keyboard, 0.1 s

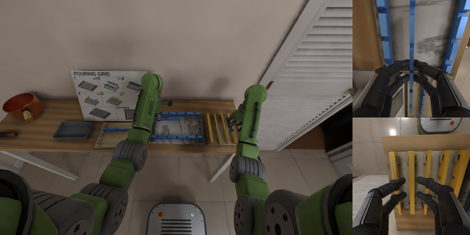R 329 652 417, 1 100 1, -100 1 1, 22, tips 18 -19 146, 18 19 146, -18 19 146, -18 -19 147. L -111 644 476, -3 100 0, -1 0 -100, 1, tips 19 9 145, 18 -8 146, -18 -8 146, -18 9 145. Base. Camera 720, 0 80 60, 100 0 0

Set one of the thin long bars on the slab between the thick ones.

L> d23 w1 x1
